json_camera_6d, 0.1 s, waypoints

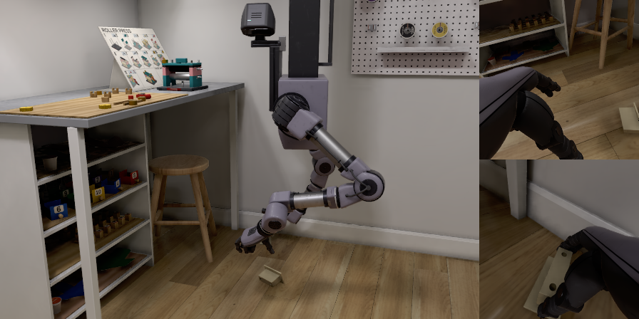R 136 385 2406, -33 91 25, 6 -24 97, 89, tips 15 -3 125, 25 101 125, 5 102 125, -11 40 66, -27 37 60. L 61 332 1719, 17 78 60, 94 4 -33, 96, tips 15 12 123, 26 -105 124, 5 -106 125, -11 -40 67, -27 -38 60. Base. Camera 998, -1 -97 -24
{"right": {"position": [0.136, 0.385, 2.406], "rotation": [-0.941, -0.337, -0.024, 0.062, -0.242, 0.968], "gripper": 0.089, "thumb": [0.015, -0.003, 0.125], "index": [0.025, 0.101, 0.125], "middle": [0.005, 0.102, 0.125], "ring": [-0.011, 0.040, 0.066], "little": [-0.027, 0.037, 0.060]}, "left": {"position": [0.061, 0.332, 1.719], "rotation": [0.287, -0.619, 0.731, 0.942, 0.043, -0.333], "gripper": 0.096, "thumb": [0.015, 0.012, 0.123], "index": [0.026, -0.105, 0.124], "middle": [0.005, -0.106, 0.125], "ring": [-0.011, -0.040, 0.067], "little": [-0.027, -0.038, 0.060]}, "base": [0.000, 0.000, 0.000]}

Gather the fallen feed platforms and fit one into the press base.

{"right": {"position": [0.136, 0.384, 2.408], "rotation": [-0.941, -0.337, -0.025, 0.061, -0.242, 0.968], "gripper": 0.085, "thumb": [0.015, -0.004, 0.124], "index": [0.025, 0.095, 0.125], "middle": [0.005, 0.096, 0.125], "ring": [-0.011, 0.040, 0.067], "little": [-0.027, 0.037, 0.060]}, "left": {"position": [0.061, 0.331, 1.719], "rotation": [0.287, -0.619, 0.731, 0.942, 0.043, -0.333], "gripper": 0.096, "thumb": [0.015, 0.012, 0.123], "index": [0.026, -0.105, 0.124], "middle": [0.005, -0.106, 0.125], "ring": [-0.011, -0.040, 0.067], "little": [-0.027, -0.038, 0.059]}, "base": [0.000, 0.000, 0.000]}
